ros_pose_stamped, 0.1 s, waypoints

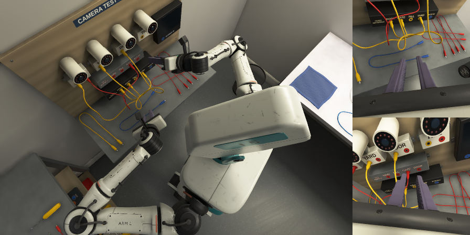R 517 -208 308, 84 2 -54, -27 -85 -45, 24. L 405 -3 215, 50 -46 -73, -40 -87 28, 26. Base. Camera 149 198 1038, 16 -30 -94, -82 -57 4
right_pose: {position: {x: 0.5175, y: -0.2083, z: 0.3075}, orientation: {x: -0.846, y: 0.235, z: -0.457, w: 0.141}}
right_gripper: {position: 0.0243}
left_pose: {position: {x: 0.4049, y: -0.0026, z: 0.2147}, orientation: {x: 0.918, y: -0.148, z: 0.308, w: 0.204}}
left_gripper: {position: 0.0262}
base: {forward: 0.0000, left: 0.0000, turn_left: 0.000}

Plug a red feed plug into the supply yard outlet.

right_pose: {position: {x: 0.5122, y: -0.2268, z: 0.2997}, orientation: {x: -0.839, y: 0.294, z: -0.426, w: 0.168}}
left_pose: {position: {x: 0.4021, y: -0.0294, z: 0.2117}, orientation: {x: 0.888, y: -0.208, z: 0.341, w: 0.229}}
